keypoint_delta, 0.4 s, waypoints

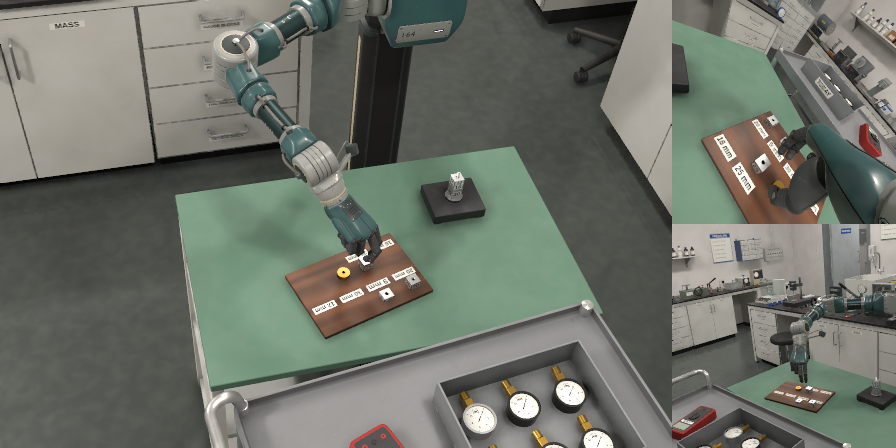R 121 1468 1220, 1 100 1, 81 0 -59, 45, tips 14 17 124, 24 77 125, 6 77 125, -10 40 66, -22 39 60. Base. Camera 2351, 4 75 66, 100 -5 0

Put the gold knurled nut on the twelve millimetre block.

R475512477497499491498499509t500500500i500500500m500499500r500500500l501500500 B500499500
